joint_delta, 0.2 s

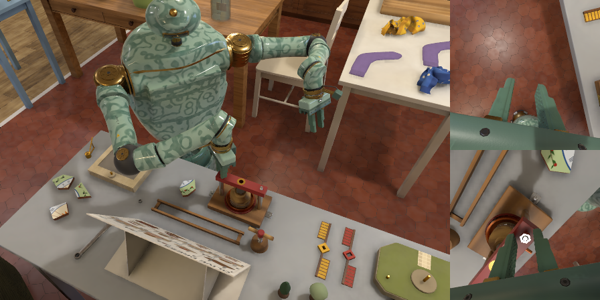R joints 89 11 -70 97 131 -140 -135, 473 -6 154, 0 -1 -100, -100 -1 0, 23. L joints 85 78 -59 126 114 -112 94, 473 373 202, 34 8 -94, 21 -98 0, 30. Torso joints 227. Base. Camera 1106 -293 1008, -61 29 -73, 44 90 -1

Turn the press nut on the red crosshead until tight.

R501499500498500501502485 L500500500499500500500500
